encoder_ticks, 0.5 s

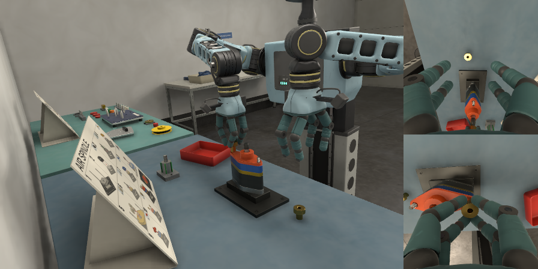R joints 113 8 -111 82 115 -77 167, 471 18 1018, 0 0 -100, -18 -98 0, 5, tips 18 -13 131, 19 9 131, -19 7 132, -19 -8 132. L joints 94 54 -81 96 -87 102 35, 494 266 1056, 0 0 -100, 99 -13 0, 59, tips 18 38 131, 19 -38 131, -19 -38 131, -19 38 131. Torso joints 711. Base. Camera 1026 597 1297, -58 -76 -30, -77 63 -11
3329,2141,788,2983,3357,1169,3950,5,18,-13,131,19,9,131,-19,7,132,-19,-8,132,3117,2668,1123,3141,1063,3204,2443,59,18,38,131,19,-38,131,-19,-38,131,-19,38,131,711,0,0,2048

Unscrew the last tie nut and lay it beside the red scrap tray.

3307,2147,815,2983,3329,1149,3604,0,19,-1,127,19,-8,123,-19,-7,124,-19,9,123,3116,2669,1123,3142,1063,3204,2444,59,18,38,131,19,-38,131,-19,-38,131,-19,38,131,711,0,0,2048
